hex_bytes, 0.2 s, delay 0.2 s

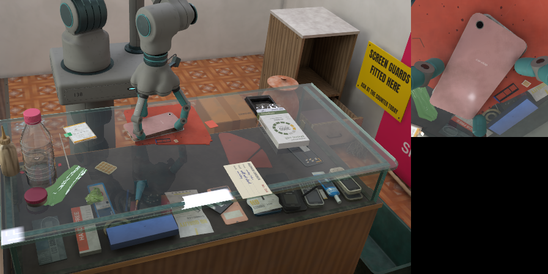R -86 703 1074, 0 100 0, 54 0 -84, 105, tips 0 -62 179, 54 31 179, -54 31 178. Camera 734, 4 57 82, 100 -7 0

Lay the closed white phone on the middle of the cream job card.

8008008008008008007F8800832801800800800800800800
